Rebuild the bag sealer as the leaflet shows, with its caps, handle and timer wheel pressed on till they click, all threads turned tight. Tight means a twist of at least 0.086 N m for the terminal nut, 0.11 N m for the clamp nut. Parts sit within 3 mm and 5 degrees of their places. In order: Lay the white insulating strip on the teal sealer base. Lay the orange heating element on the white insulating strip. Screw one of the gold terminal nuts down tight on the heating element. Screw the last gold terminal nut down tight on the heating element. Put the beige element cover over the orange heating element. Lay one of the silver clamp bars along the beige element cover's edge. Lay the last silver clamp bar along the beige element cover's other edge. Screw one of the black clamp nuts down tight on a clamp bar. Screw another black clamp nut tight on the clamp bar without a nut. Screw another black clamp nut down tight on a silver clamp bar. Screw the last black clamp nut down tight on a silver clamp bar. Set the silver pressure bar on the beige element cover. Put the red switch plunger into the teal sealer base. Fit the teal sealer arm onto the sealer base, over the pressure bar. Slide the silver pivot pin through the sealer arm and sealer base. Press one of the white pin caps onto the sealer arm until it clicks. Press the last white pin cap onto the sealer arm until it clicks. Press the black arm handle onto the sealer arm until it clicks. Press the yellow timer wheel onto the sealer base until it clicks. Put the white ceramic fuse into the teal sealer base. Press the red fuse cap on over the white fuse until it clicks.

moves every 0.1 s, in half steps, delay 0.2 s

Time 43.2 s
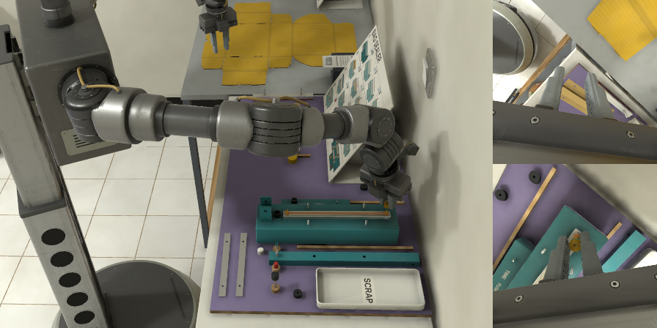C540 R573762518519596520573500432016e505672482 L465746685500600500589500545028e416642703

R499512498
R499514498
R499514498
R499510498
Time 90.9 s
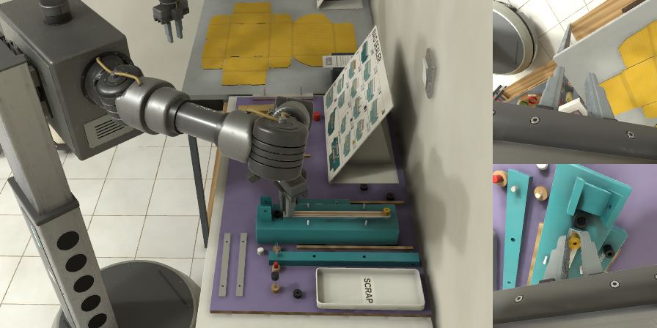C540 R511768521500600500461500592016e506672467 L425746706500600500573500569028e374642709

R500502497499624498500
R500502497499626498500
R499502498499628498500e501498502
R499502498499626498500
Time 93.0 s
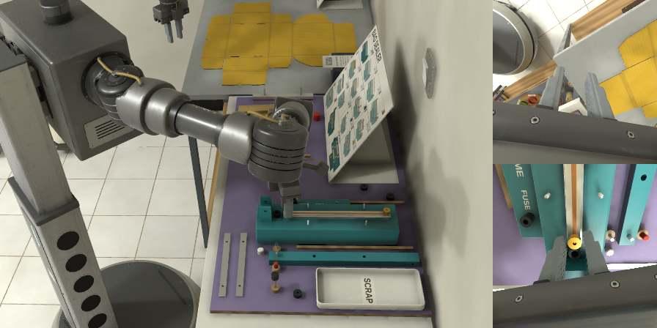C540 R511768520499600499517499401022e506673467 L425746706500600500573500569028e374642709

R500498500500426500500
R500498500500390500500
R500500500500376500500e500496497
R500500500500374500500
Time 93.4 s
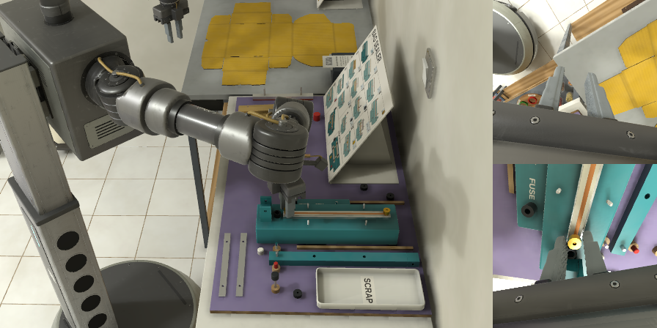C540 R511768520500600499548499412022e506673467 L425746706500600500573500569028e374642709

R500500500500372500500
R500500500500374500500e500498503
R499500498500374500500
R500498500500374500500
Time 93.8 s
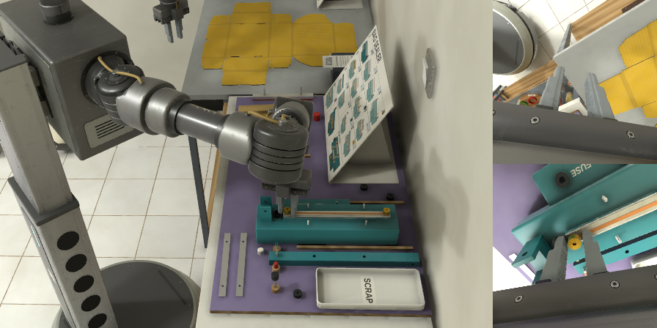C540 R511768520500600499599500483022e506673467 L425746706500600500573500569028e374642709

R500498500500374503500
R500500500498374501500e503496503
R500500500500374500500
R500500500500374500500
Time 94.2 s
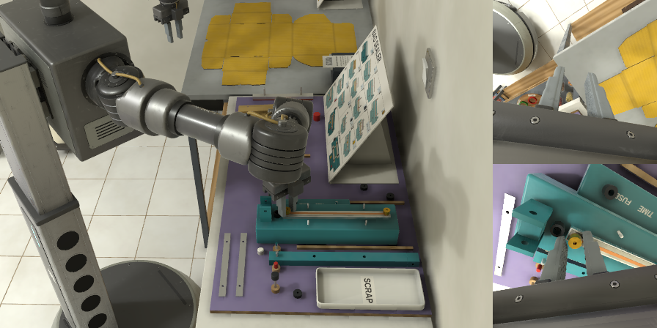C540 R511768520500600499575501566022e506673466 L425746706500600500573500569028e374642709

R500500500501376502500e499498498
R500500500501374502500
R500500500500374500500
R500500500500376500500e501494502
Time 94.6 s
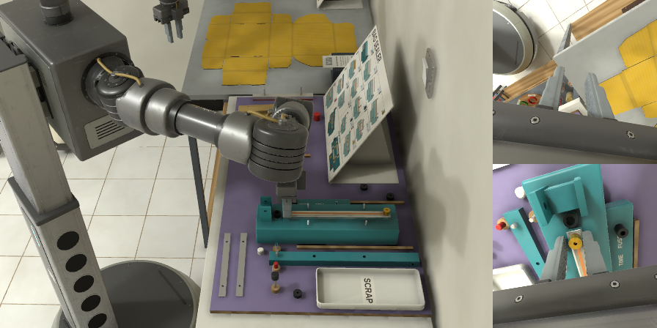C540 R511768520500600499495501600022e506673467 L425746706500600500573500569028e374642709

R500500500500374500500
R500500500500374500500
R499500498500374500500
R500500500501374502500
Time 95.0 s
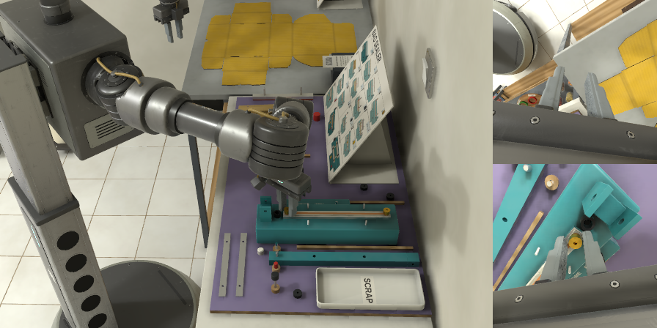C540 R511768520500600499419500559022e506672467 L425746706500600500573500569028e374642709

R500500500501374502500e500494503
R500500500500402500478
R500498500500448500500
hold
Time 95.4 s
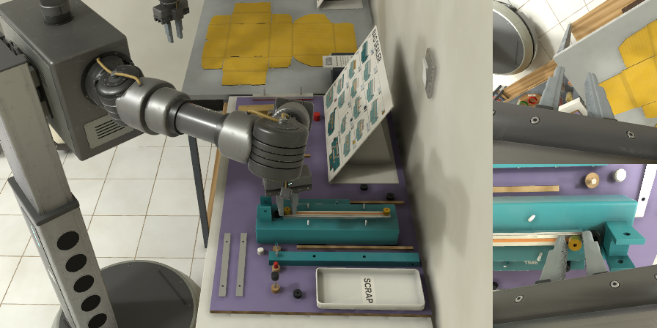C540 R511768520500600500403500474022e506672467 L426746706500600500573500569028e374642709

R500500500
hold
hold
R500500500500528500500
R500500500500574500500
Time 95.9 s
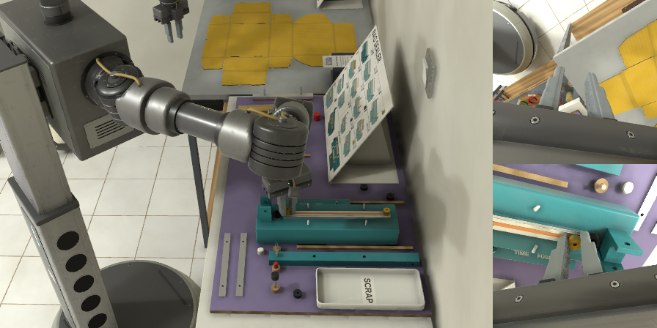C540 R511768520500600500408500462016e506672467 L425746706500600500573500569028e374642709

R500500500500610500500
R500500500499624498500
R500500500499628498500e501496502
R500500500499626498500
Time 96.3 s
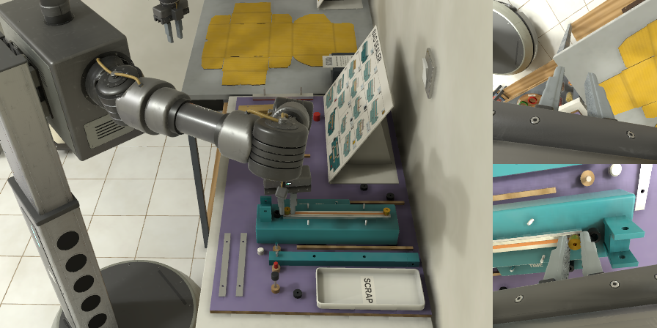C540 R511768520500600500400500505016e506672466 L425746706500600500573500569028e374642709

R500500500499626498500
R500500500499626498500
R502500499499628498500e500498500
R502500499499626498500
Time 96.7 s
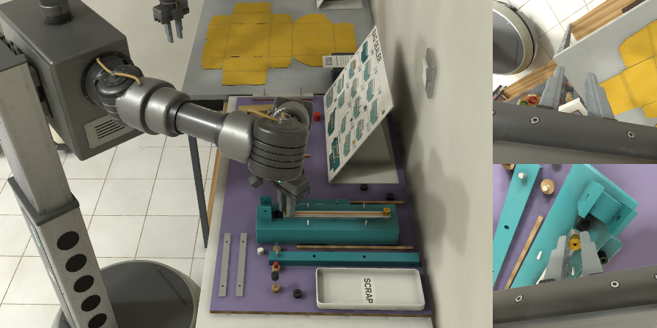C540 R511768520500600499442500581016e506672467 L425746706500600500573500569028e374642709

R502500499499626498500
R502500499499626498500
R502500499499624498500e500498500
R502500499499626498500
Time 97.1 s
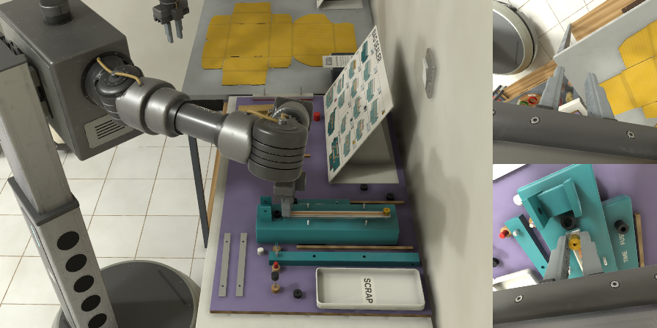C540 R511768521500600500528501596016e506673466 L425746706500600500573500569028e374642709

R502500499499628498500
R500500497499628498500e500496500
R500498497499626498500
R500498497499626498500
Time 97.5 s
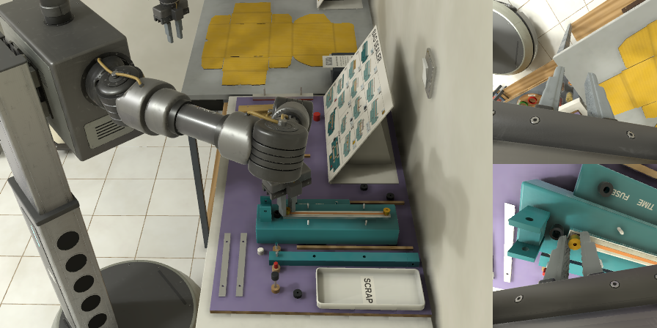C540 R511768521500600500593500538016e506673466 L425746706500600500573500569028e374642709

R500498497499624498500
R500498497499628498500e500498503
R500498497499626498500
R499498498499624498500
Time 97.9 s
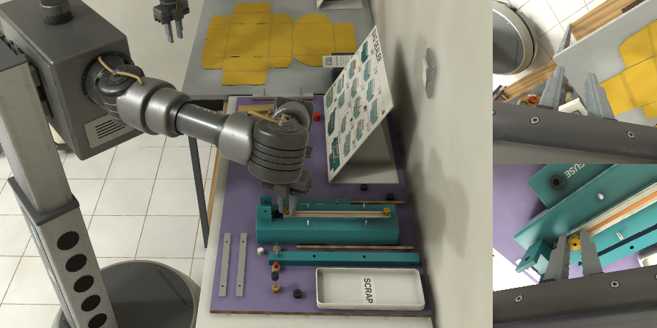C540 R511768521500600500588500452016e506673466 L426746706500600500573500569028e374642709

R499498498499600498500
R499498498500552500500
hold
R499498498500502500500
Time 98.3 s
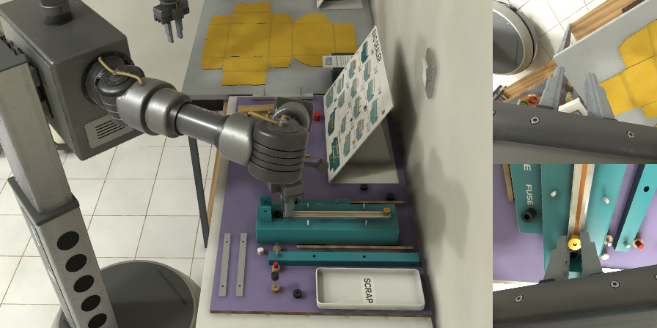C540 R511768521500600499523499403016e506674466 L426746706500600500573500569028e374642709

hold
hold
R499498498500498500510
R499498498500498500506
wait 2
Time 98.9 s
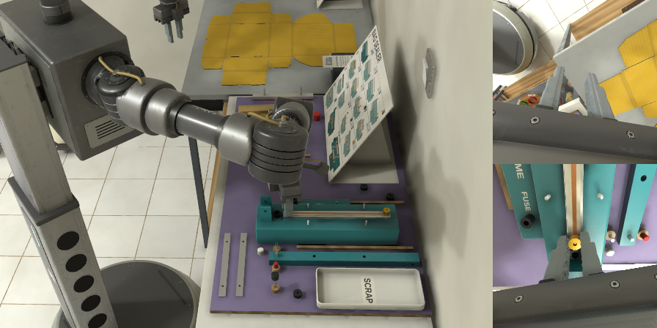C540 R511768521500600499516500401016e506674466 L426746706500600500573500569028e374642709

hold
hold
hold
hold
R500500500500492500500
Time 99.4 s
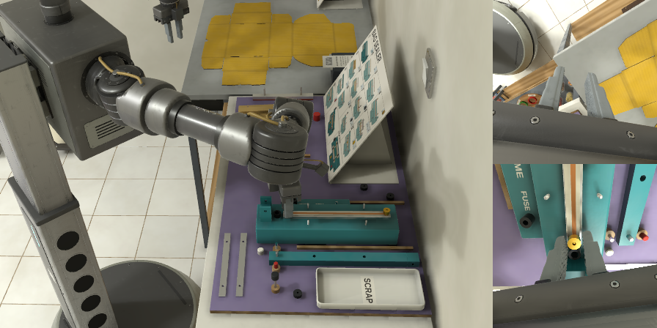C540 R511768520500600499516499401022e505674466 L425746706500600500573500569028e374642709

R500500500500450500500e501494504
R500500500500406500500
R500500500500378500500
R500500500500374500500
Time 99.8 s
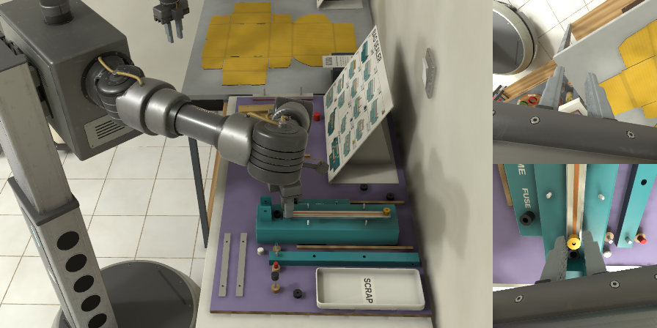C540 R511768520500600499529499404022e505673466 L426746706500600500573500569028e374642709

R500500500500372500500e501494504
R500500500498374501500
R500498500498374501500
R498500501500374500500
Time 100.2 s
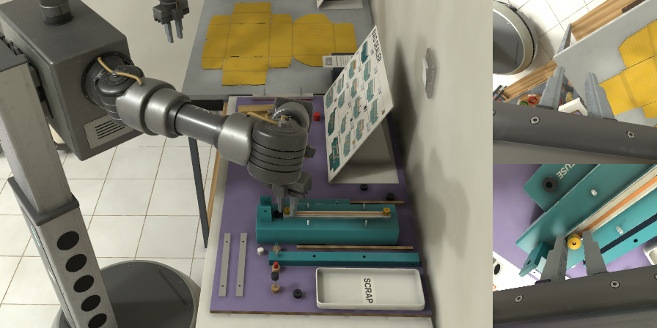C540 R511768520500600500592500461022e505673466 L425746706500600500573500569028e374642709

R500500500501374502500
R500500500501374502500e500496503
R500500500500374500500
R500500500500374500500
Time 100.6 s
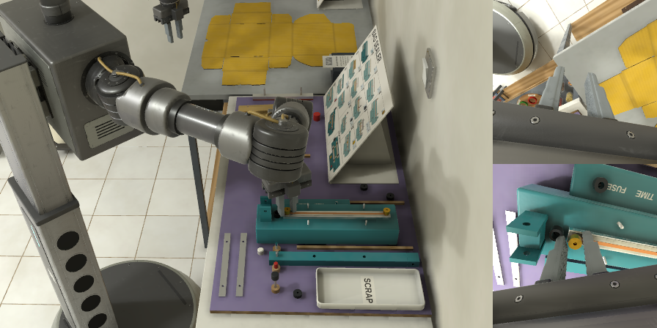C540 R511768520500600499588500548022e506673466 L425746706500600500573500569028e374642709

R499500498500374500500
R500498500500374500500e500496500
R500500500500374500500
R500500500500374500500
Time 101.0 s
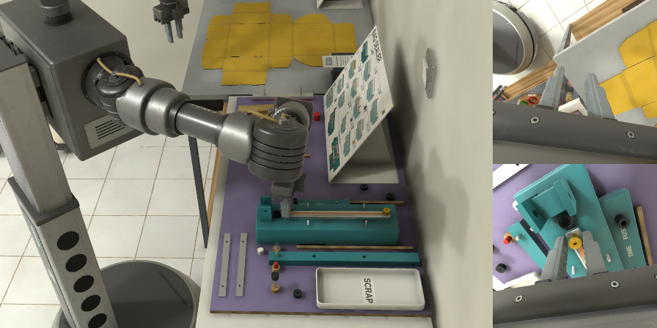C540 R511768520500600499517501598022e506673466 L425746706500600500573500569028e374642709

R500500500498374501500
R500498500501374502500e500494503
R500500500501374502500
R500500500500374500500
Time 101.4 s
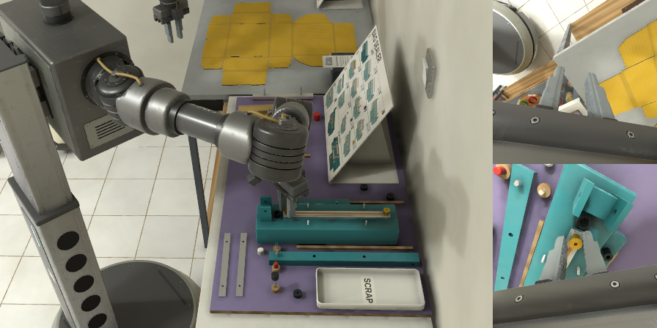C540 R511768520500600499434501575022e506673467 L425746706500600500573500569028e374642709

R499500498500374500500
R500500500500382500478
R500500500500424500500
R500500500500468500500
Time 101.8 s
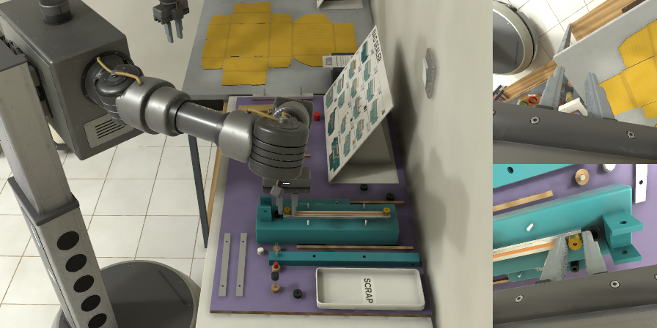C540 R511768520500600499400500495022e506672467 L425746706500600500573500569028e374642709

hold
R500500500500508500500
R500500500500550500500e501492504
R500500500500596500500
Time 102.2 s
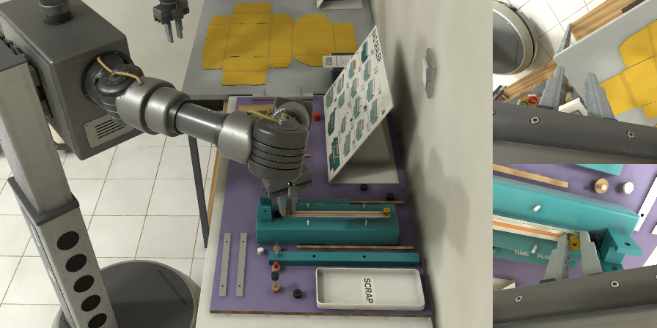C540 R511768520500600500408500462015e506673467 L425746706500600500573500569028e374642709

R500500500500622500500
R500500500500626500500
R500500500500626500500
R500500500500628500500e500496503
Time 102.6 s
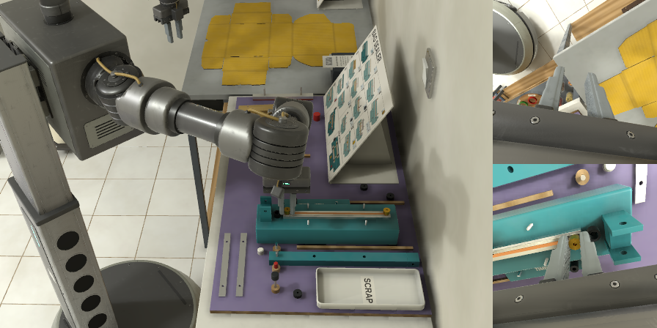C540 R511768520500600499401500517015e506672467 L425746706500600500573500569028e374642709

R500500500499626498500
R502500499499626498500
R502500499499628498500
R502498499499626498500
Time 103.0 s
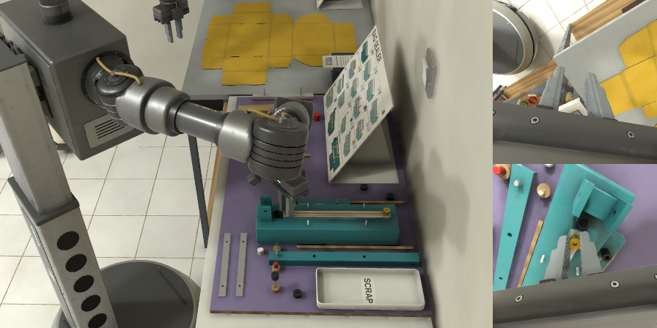C540 R511768520500600500451500587015e506672467 L425746706500600500573500569028e374642709

R502498499499626498500e500498503
R502498499499626498500
R502498499499626498500
R502498499499624498500e501496504
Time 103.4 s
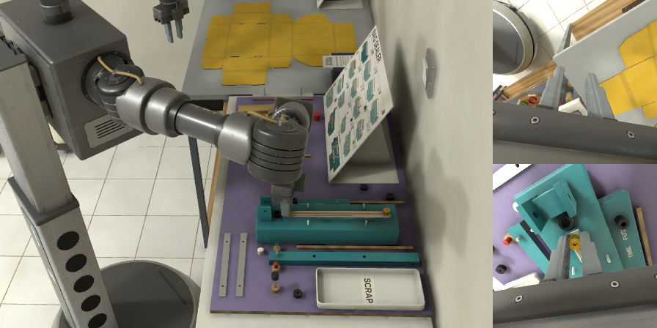C540 R511768521499600500539500592015e506673466 L425746706500600500573500569028e374642709

R502498499499626498500
R500498497499626498500
R500498497499628498500
R500498497499628498500
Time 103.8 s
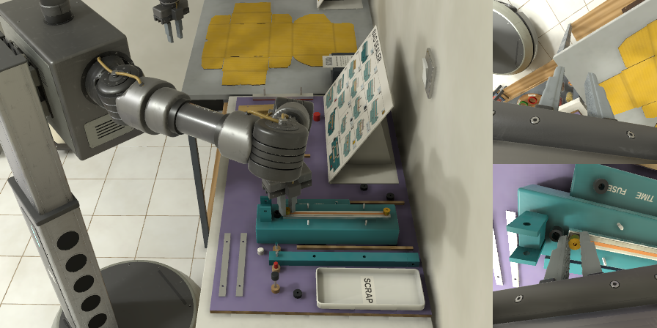C540 R511768521500600500596500528015e506673466 L425746706500600500573500569028e374642709

R500498497499626498500e503496503 Le502500499
R500498497499626498500
R499498498499624498500
R499498498500618500500
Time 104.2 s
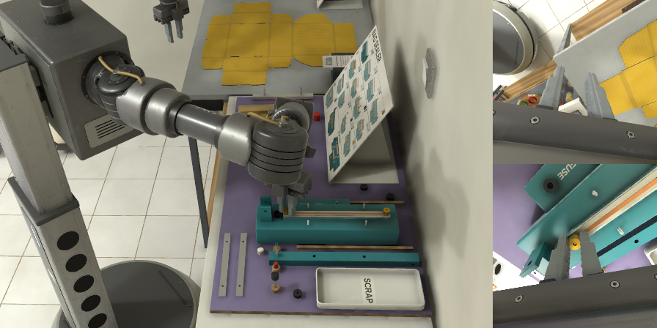C540 R511768521500600500581500441015e505673466 L426746706500600500573500569028e374642709

R499498498500576500500
R499498498500530500500
hold
hold
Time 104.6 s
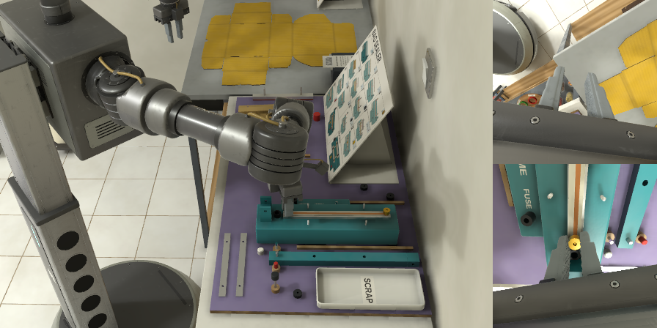C540 R511768521500600500518500402015e505674466 L426746706500600500573500569028e374642709

R499498498500498500510
R499498498500500500507
hold
hold
R500500500500490500500
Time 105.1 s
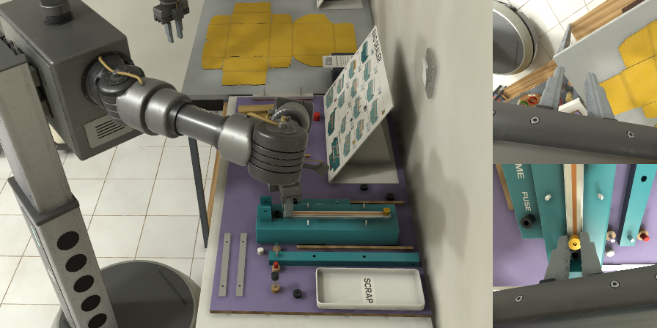C540 R511768521500600500516500401016e505674466 L426746706500600500573500569028e374642709

R500500500498450501500e504492507
R500500500498404501500
R501498502500380500500
R500500500500374500500
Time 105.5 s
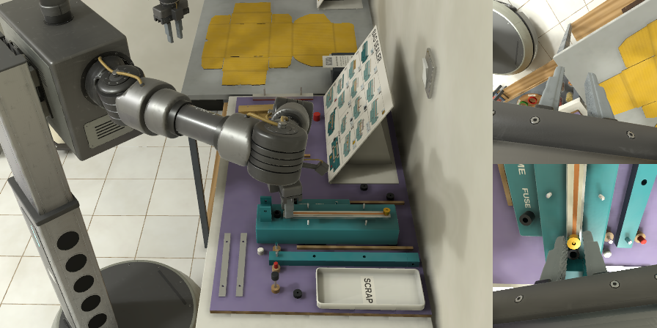C540 R511768520500600499529499404022e505673466 L425746706500600500573500569028e374642709

R499500498500374500500e500496500
R499500498501374502500
R500500500501374502500
R500500500500374500500
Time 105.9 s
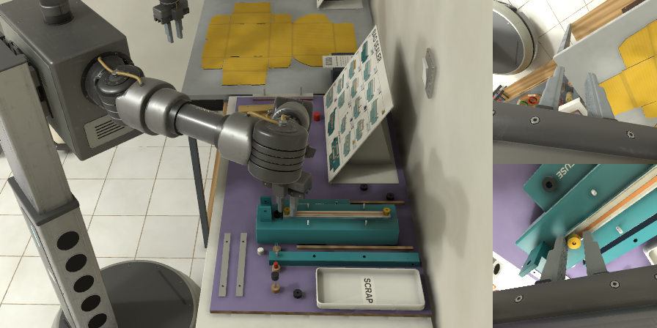C540 R511768520500600499592500461022e506673466 L425746706500600500573500569028e374641709

R500500500500374500500e501496504
R498500501500374500500
R501498502500374500500
R500498500500374500500
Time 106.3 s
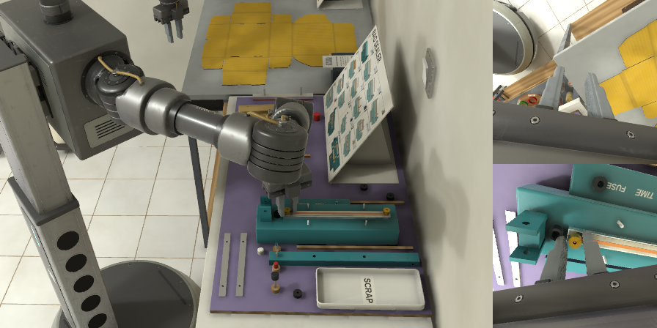C540 R511768520500600500588500547022e505673466 L426746706500600500573500569028e374641709

R499500498500374500500e500498503
R499500498500376500500
R500500500500374500500
R500500500498374501500e503498503
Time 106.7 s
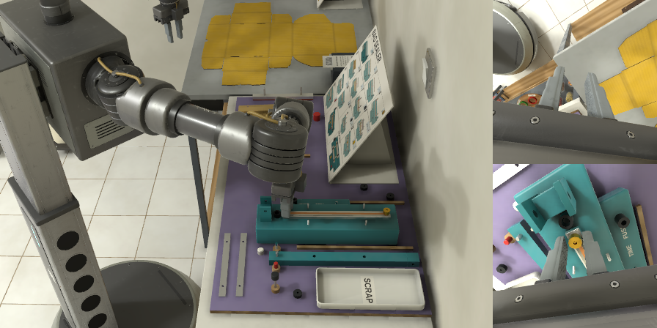C540 R511768520500600500518501598022e506673466 L425746706500600500573500569028e374642709

R500500500500374500500
R501500502501376502500
R498500501501374502500e500494500
R500500500500374500500
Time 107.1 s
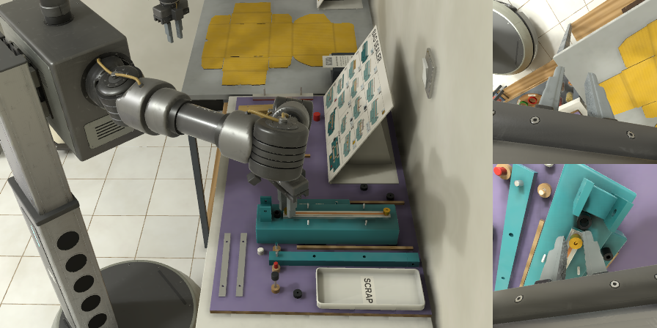C540 R511768520500600499435501576022e506672467 L425746706500600500573500569028e374642709

R500498500500376500500
R499500498498374501500
R500500500500374500500
R500500500501384502478e500496503
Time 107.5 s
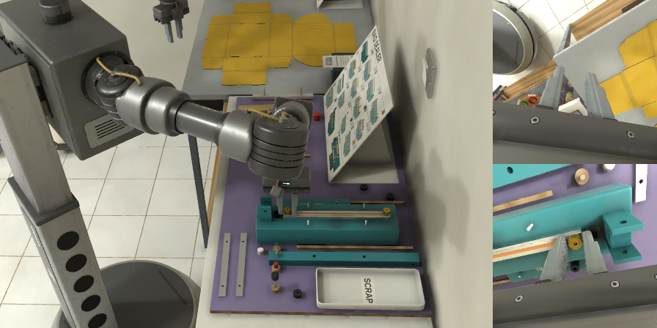C540 R511768520500600499400500496022e506672467 L425746706500600500573500569028e374641709

R500500500501426502500
R500498500500470500500
hold
hold
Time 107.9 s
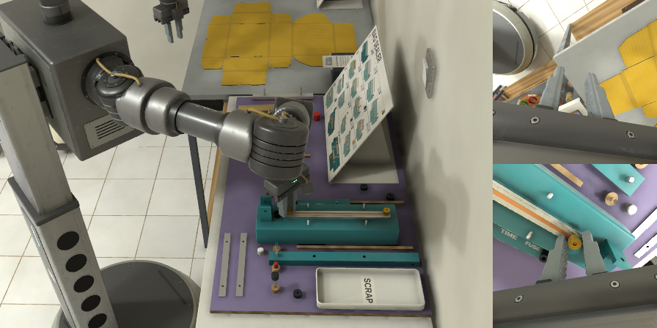C540 R511768520500600500430500428016e506672467 L425746706500600500573500569028e374642709

R500500500500500500500
hold
hold
hold
R500500500500550500500
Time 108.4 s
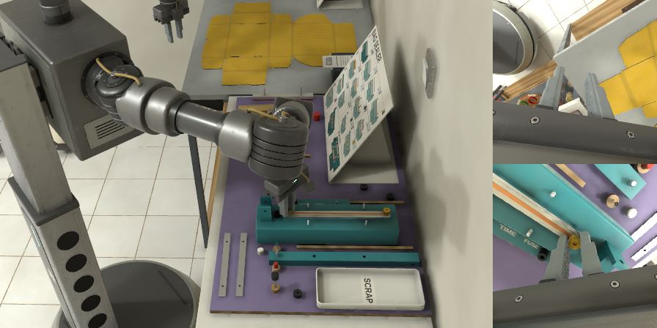C540 R511768520500600499432500427015e506672467 L425746706500600500573500569028e374642709

R500500500500600500500
R500500500500624500500
R500500500499624498500e501498502
R500500500499626498500
